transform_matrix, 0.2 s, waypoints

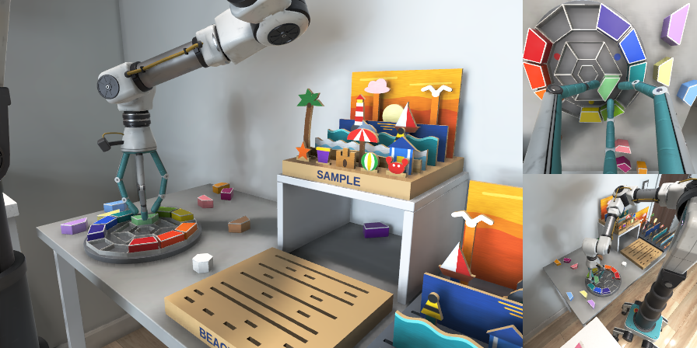R 422 53 50, 0 1 -100, 80 60 0, 39, tips 0 -29 201, 21 13 199, -20 13 200. Base. Camera -278 -513 346, 91 35 -24, 35 -94 -2
matrix: -0.597 0.802 -0.002 0.422 0.802 0.597 0.006 0.053 0.006 0.002 -1.000 0.050; gripper: 0.039; thumb: 0.000 -0.029 0.201; index: 0.021 0.013 0.199; middle: -0.020 0.013 0.200
base: 0.000 0.000 0.000

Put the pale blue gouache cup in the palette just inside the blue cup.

matrix: -0.594 0.805 -0.001 0.439 0.805 0.594 0.004 0.084 0.004 0.001 -1.000 0.069; gripper: 0.050; thumb: 0.000 -0.032 0.200; index: 0.027 0.016 0.199; middle: -0.027 0.016 0.200
